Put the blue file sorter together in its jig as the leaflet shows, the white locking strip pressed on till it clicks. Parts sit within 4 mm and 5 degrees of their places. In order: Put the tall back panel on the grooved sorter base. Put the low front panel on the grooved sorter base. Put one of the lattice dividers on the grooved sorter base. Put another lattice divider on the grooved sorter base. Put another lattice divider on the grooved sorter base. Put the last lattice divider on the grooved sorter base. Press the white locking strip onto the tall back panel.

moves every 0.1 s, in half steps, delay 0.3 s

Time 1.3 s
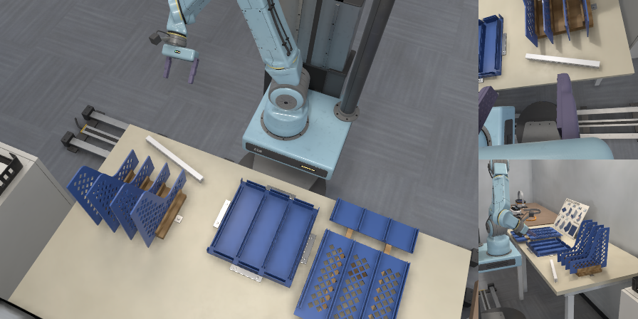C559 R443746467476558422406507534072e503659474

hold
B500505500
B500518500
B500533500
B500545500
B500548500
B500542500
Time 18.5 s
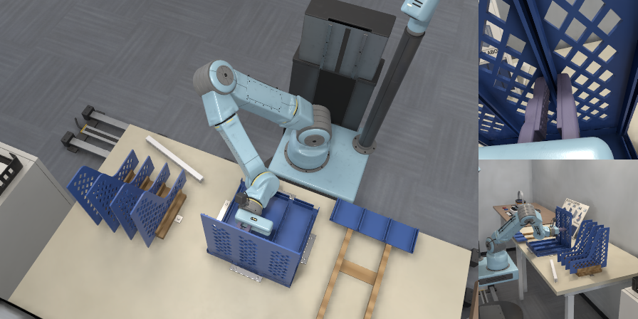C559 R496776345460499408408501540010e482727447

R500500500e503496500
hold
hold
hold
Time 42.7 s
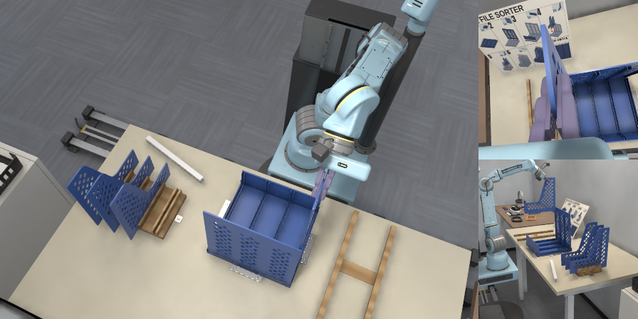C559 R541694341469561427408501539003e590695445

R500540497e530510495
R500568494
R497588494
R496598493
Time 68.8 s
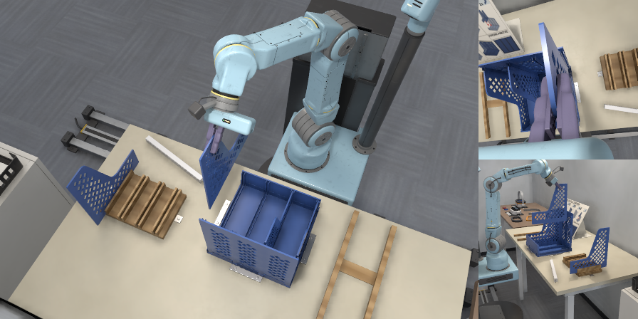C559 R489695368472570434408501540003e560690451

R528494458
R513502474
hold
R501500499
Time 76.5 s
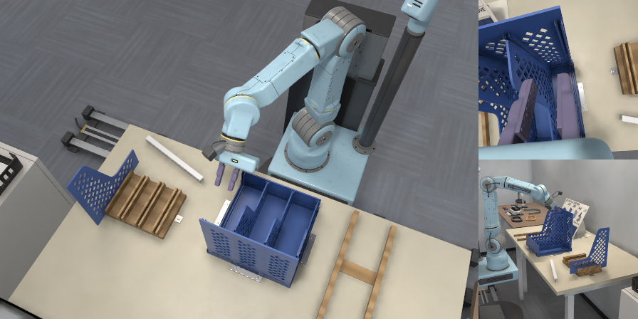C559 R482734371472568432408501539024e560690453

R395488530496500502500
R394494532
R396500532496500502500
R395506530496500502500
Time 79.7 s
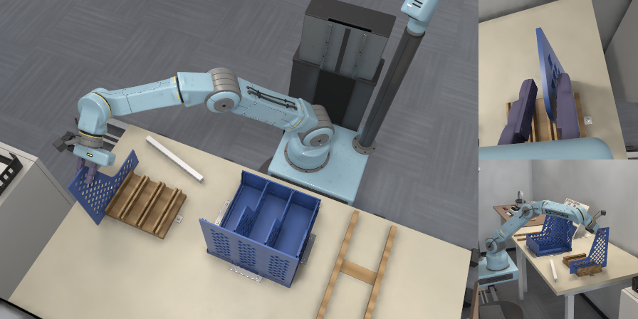C559 R392751381469561427408501540024e487724436

hold
hold
hold
hold
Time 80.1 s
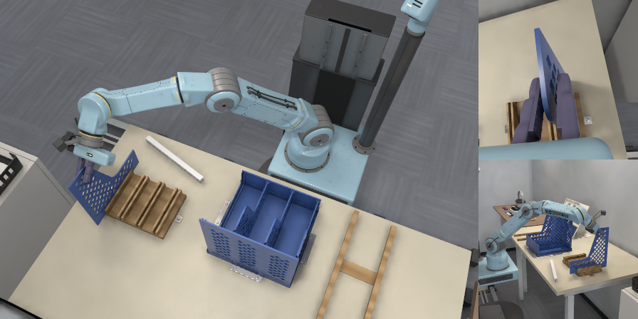C559 R392751381469560427408501540004e487724436

R500498503
R503486508
R508470518
R517450529
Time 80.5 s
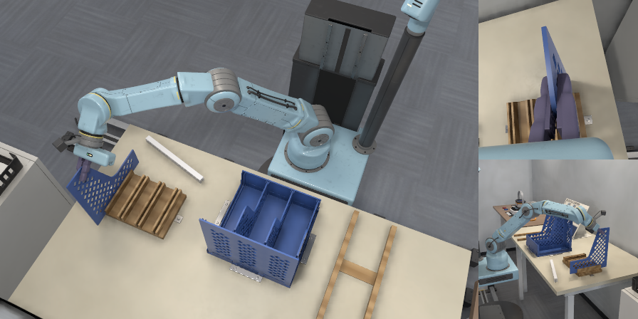C559 R392751381469560426408502540003e487724436

R527436533
R546430521
R567436502
R583442487
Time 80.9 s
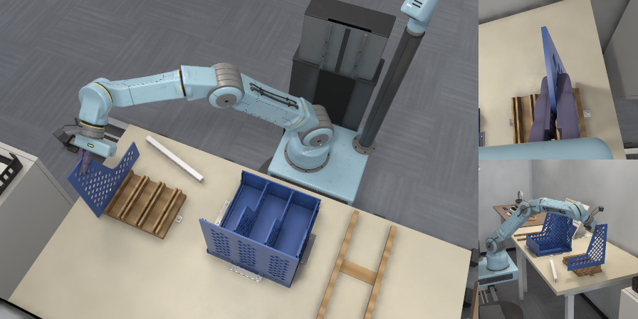C559 R395741387469560427408501540003e491720438

R590442480
R594444476
R591444476
R590444477
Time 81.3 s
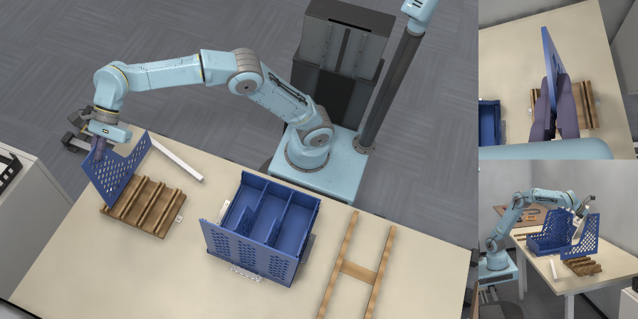C559 R410730386469560426408501540003e502710439

R591444476
R593444477
R591444476
R591444476501500501500
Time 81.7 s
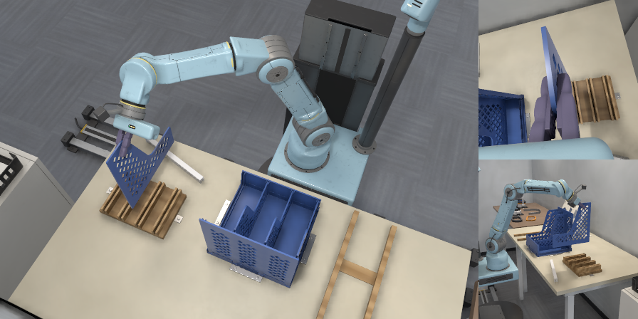C559 R430718381469560427408501540003e521700440

R591446476
R593444477
R593444477
R591444476501498501500
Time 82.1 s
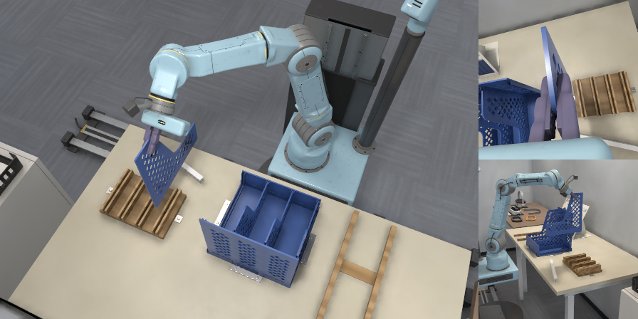C559 R450706376469561427408501540003e537694443

R590446474
R578456469
R565468465
R543484463500500500500
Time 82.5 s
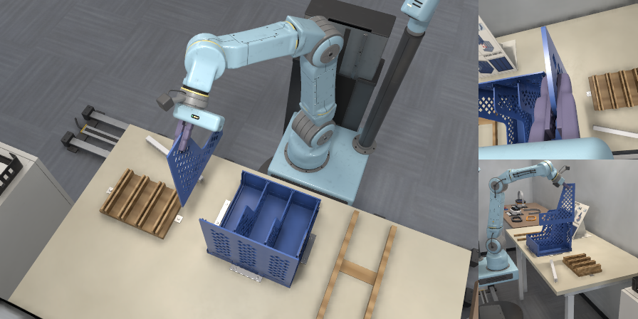C559 R472692370469561427408500539003e552691448

R523496470
R508502480
hold
hold
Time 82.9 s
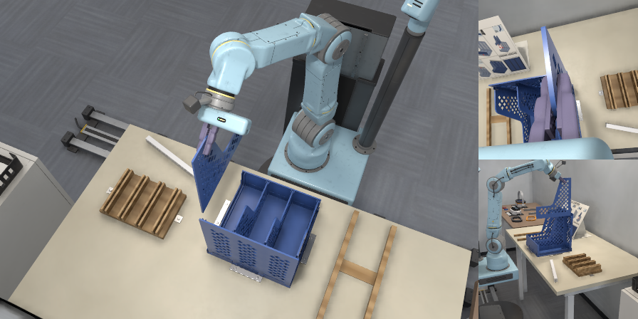C559 R482688363469561427408500539003e554690449

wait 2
R500504497
R497506494
R497508494
R498510496
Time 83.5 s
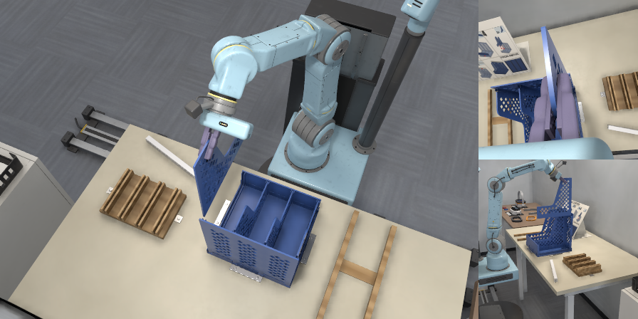C559 R483688362469561427408500539003e554691448

R500510497
R500510500
R500512500
R499512501
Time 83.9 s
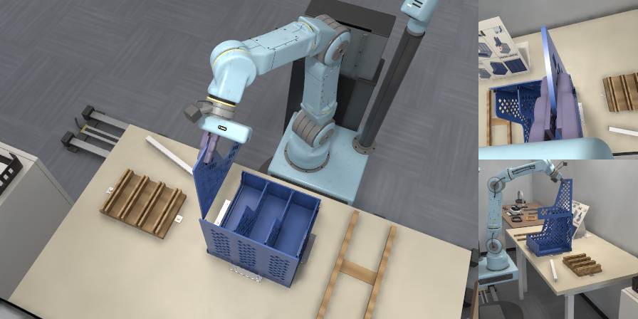C559 R482691360469561427408500539003e554691448

R500508500
hold
R500502500
hold
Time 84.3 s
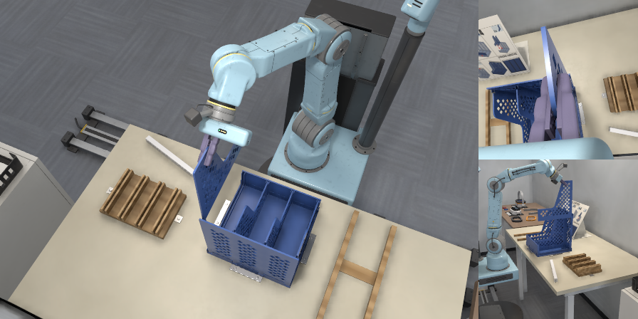C559 R482693360469561427408500539003e555690449

hold
R501518501
R500540503
R502568504
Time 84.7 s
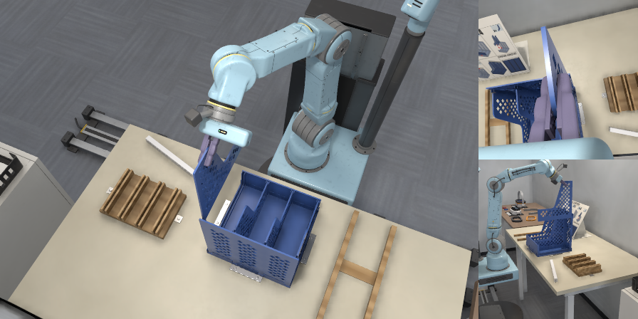C559 R482693360469561427408500539003e555690449

R502588504
R503598506
R503598506
R503594506
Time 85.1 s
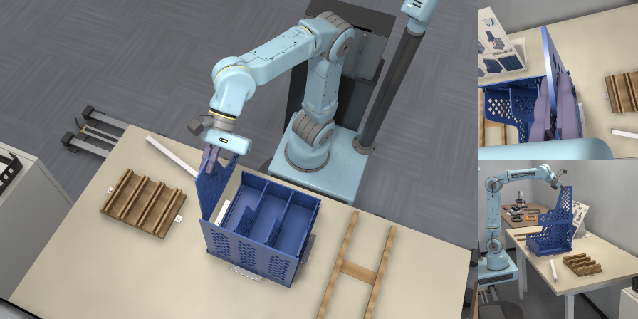C559 R482707361468560427408500539003e558690451

R502584504
R503560503
R503538503
R501518501
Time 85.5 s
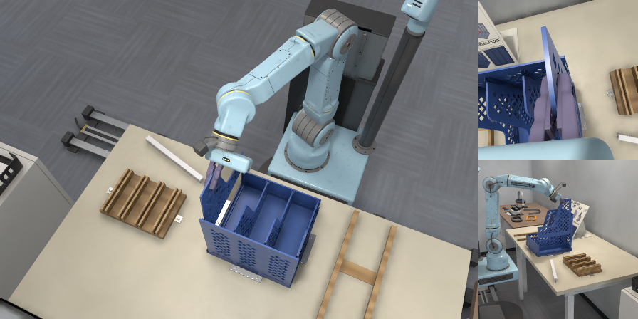C559 R482727362468560427408500540003e559690453

hold
hold
hold
R499502499
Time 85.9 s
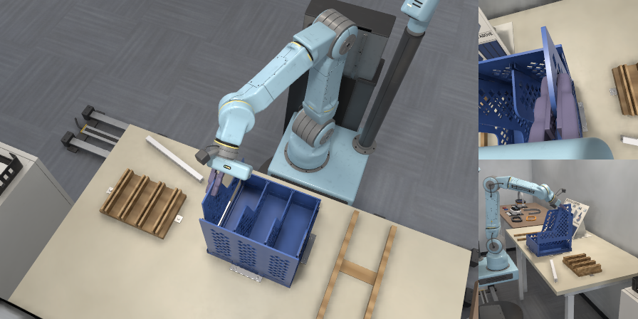C559 R483732362468561427408500540003e559690453

R497506497499500499500
R497510497
R500512500
R501514501
R500514500
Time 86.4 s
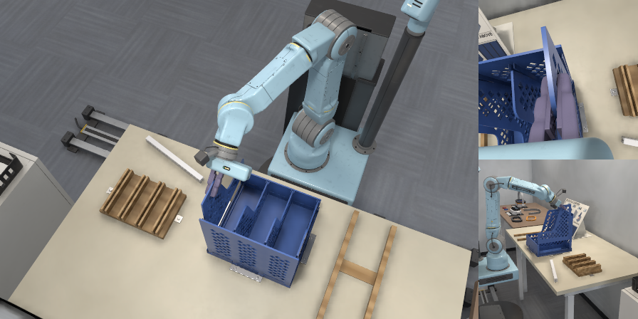C559 R482733361469560427408501540003e558690452

R500510500
hold
hold
hold
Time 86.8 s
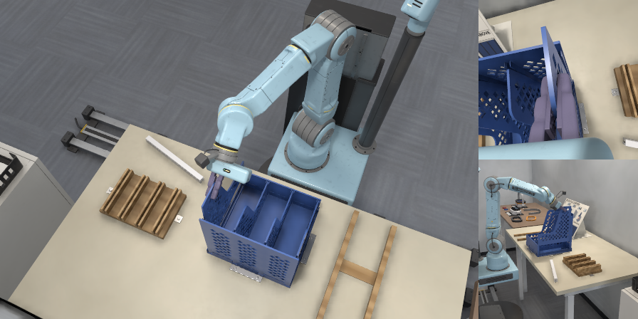C559 R482736361469560427408501540003e558690452

R500510500
R501524501
R500538503
R500546503
R501548501
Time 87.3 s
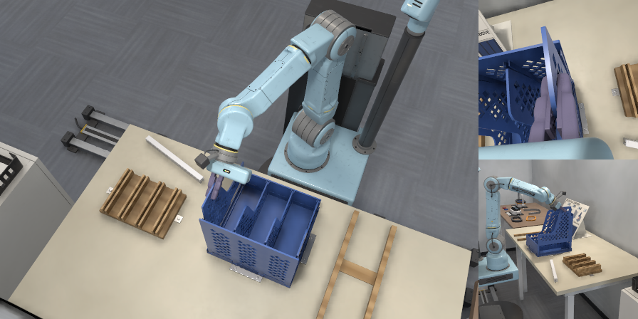C559 R482737361469560427408501540003e558690452

R501544501
R501536501
R501530501
R501524501
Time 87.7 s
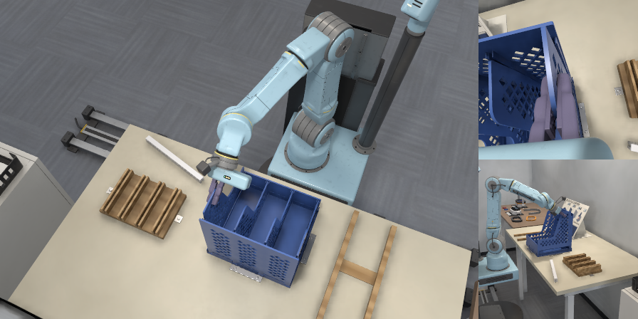C559 R482746362469560427408501540003e556690450

R500516500
R500510500
hold
hold
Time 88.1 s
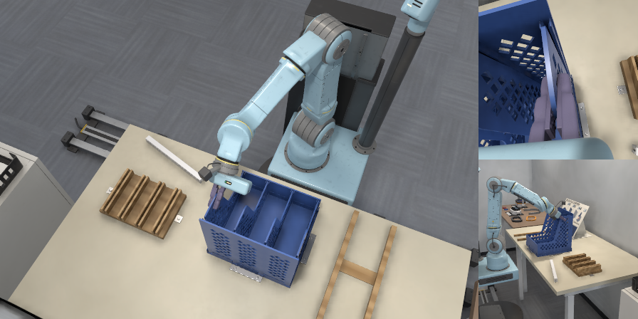C559 R482753362468560427408500540003e555690449

hold
R500500500500500500528
hold
hold
hold
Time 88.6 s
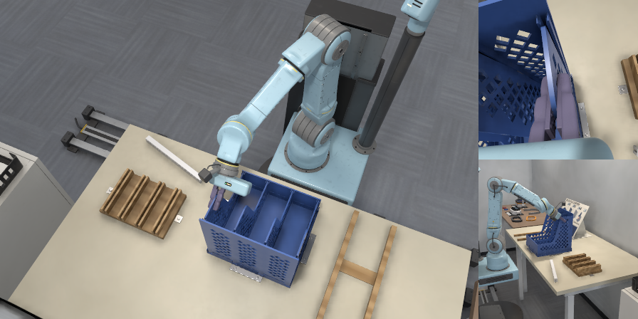C559 R482754362469560427408501540003e554691448

hold
hold
R500498500
R499498504
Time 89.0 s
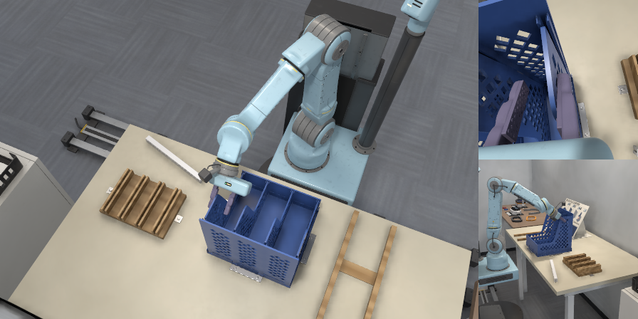C559 R482754362469560427408500540034e554691448

R500490514
R508476529
R511468543500498500500
R512466552500496500500
R498480552503488500500
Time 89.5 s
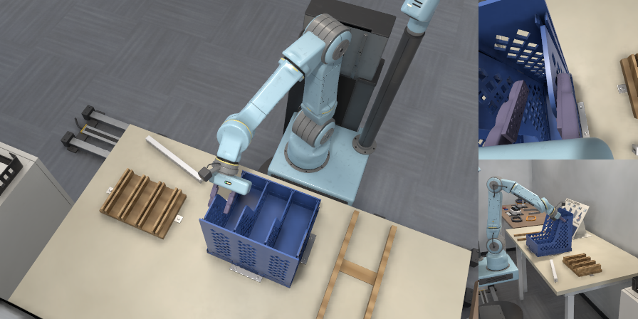C559 R482753363469560427408500540034e555690449

R480500550504476501500
R465518546504466501500
R459526547506462500500
R458534548506462500500
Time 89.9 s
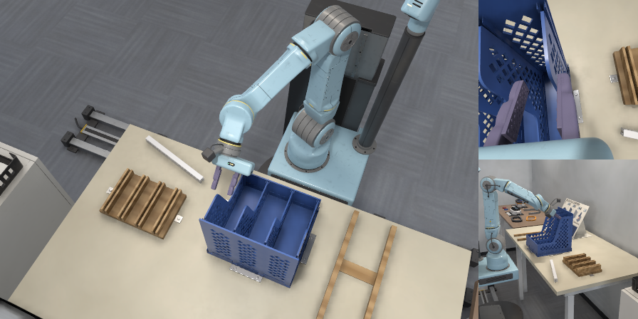C559 R484747374472561426407500536034e561690456

R456536550504462501500
R455540551504460501500
R455544554506460500500e414518472
R455548557507462501500e410522479
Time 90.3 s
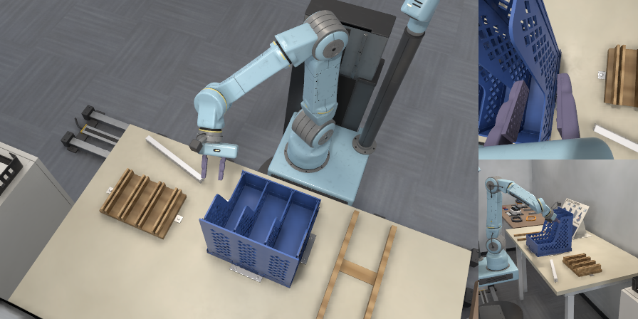C559 R475753386494564423400498506034e548691448

R454550558506462503500
R454556558504460501500
R454560561506462500500
R454564564507462501500
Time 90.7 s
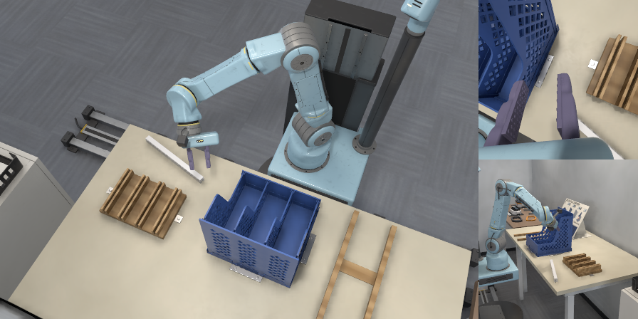C559 R467761396512567427402497481034e534694444

R455566562506462503500
R453570565504462501500
R450574568506460500500
R454574564506464500500
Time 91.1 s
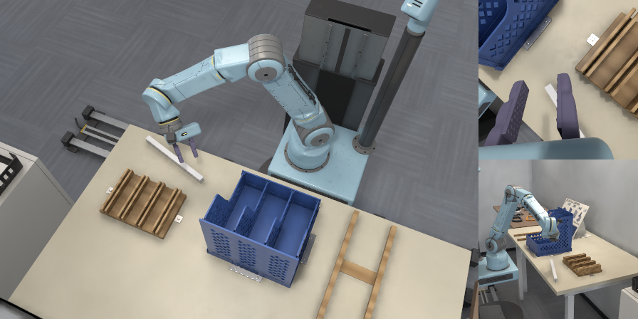C559 R457774409532570436412497453034e513702443

R459572555504470501500
R472564539503478503500
R486552517
R497532503501498501500
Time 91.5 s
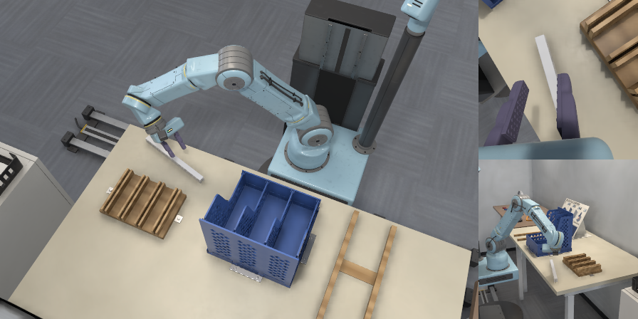C559 R446789424547573450429499430034e494715446

R500514500
hold
hold
R501510501
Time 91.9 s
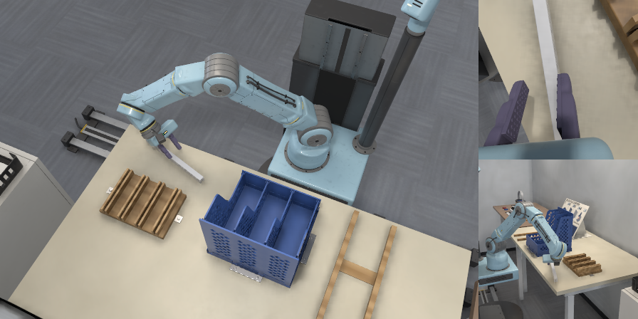C559 R442801429551574457436499423034e486723447

R501520501
R501526501
R501526501
R501526501
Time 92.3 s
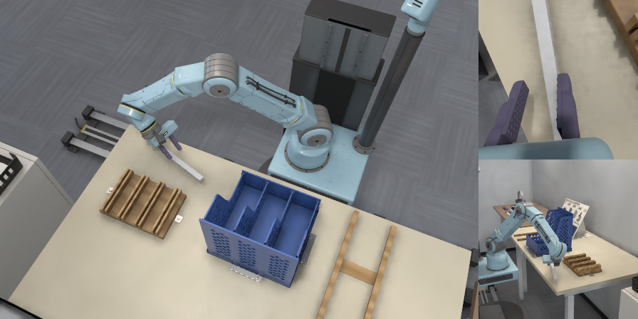C559 R442802429551574456436499423034e486723447

R501524501
R501518501
R501512501
R500506500
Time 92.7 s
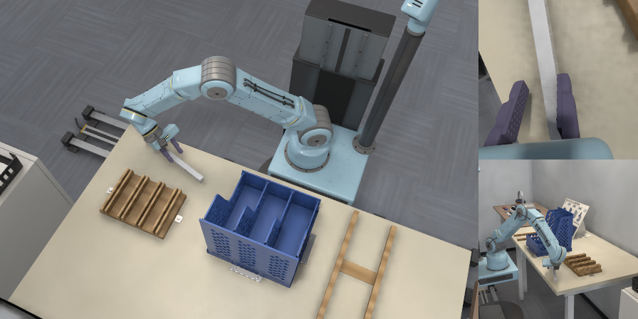C559 R443807429551574456436499423034e484725447

hold
R500500500
hold
R500500500501500501466
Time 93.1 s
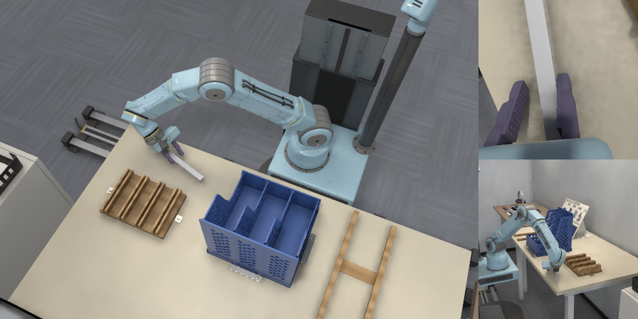C559 R443810429551574456436499423034e483726447

hold
hold
hold
hold
hold
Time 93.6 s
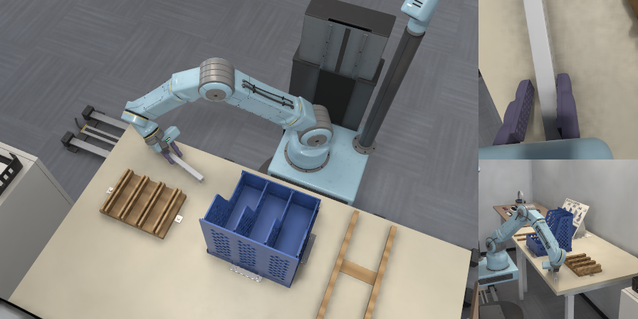C559 R443810429551575457436499423022e484726446

R500496500
R500482500
R501464499
R504438493
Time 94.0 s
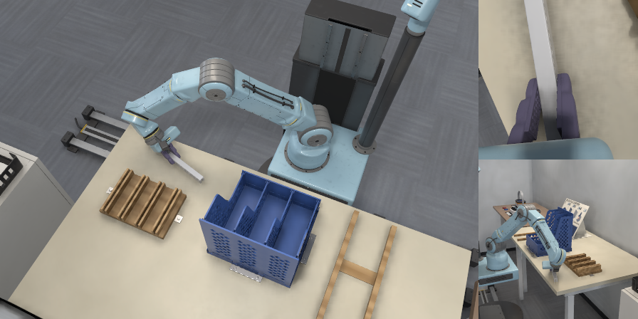C559 R443810429551575457436499423017e484726446

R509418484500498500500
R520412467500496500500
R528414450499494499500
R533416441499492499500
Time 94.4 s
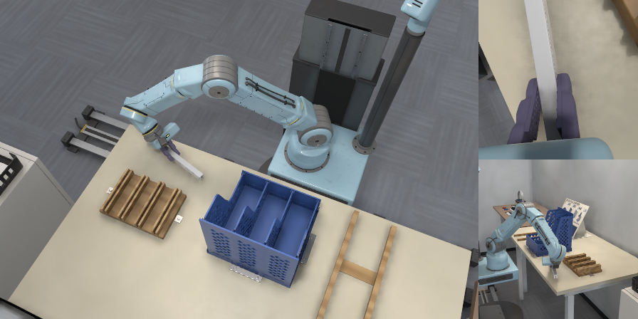C559 R443803429551575457436500423017e487722447

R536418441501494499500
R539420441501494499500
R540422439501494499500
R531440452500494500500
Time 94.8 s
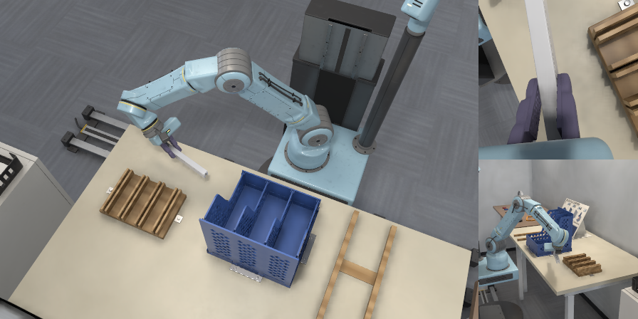C559 R449784419552575459439499421017e497714444

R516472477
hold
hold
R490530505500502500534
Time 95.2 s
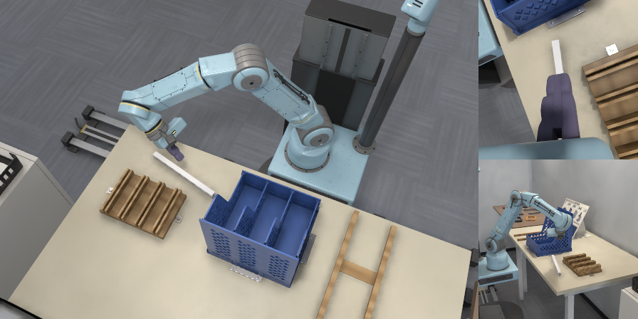C559 R457768407554575462442500418000e506707440

R481562512
R477588519497504500500
R481600526
R485600525500504500500
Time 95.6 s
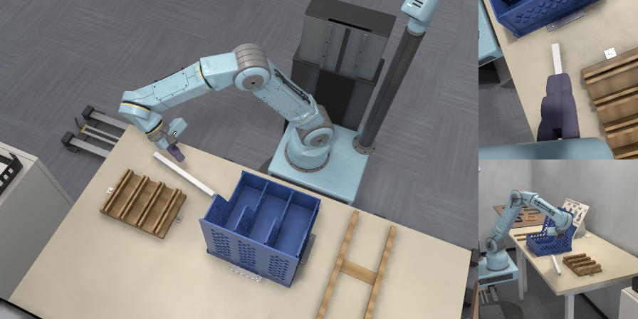C559 R456771407554575462442500419004e504709440

R488594519
R493572513
R499550504
R501522501
